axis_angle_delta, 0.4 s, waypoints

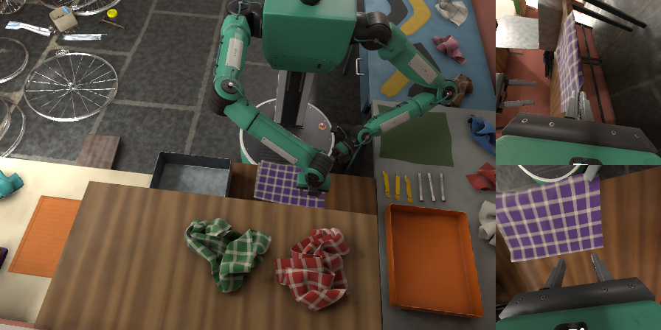R 633 79 101, 0 0 -100, 2 100 0, 52. L 472 140 6, 65 -67 -35, -24 25 -94, 4. Base. Camera 1162 -67 1277, -46 -7 -88, -13 99 -1

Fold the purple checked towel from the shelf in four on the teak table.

right position: 0.0 0.2 -0.1
left position: 0.0 0.1 -0.5; rotation: 0.67 0.70 0.24 1.7; gripper: 0.0
base: 0.0 0.0 0.0
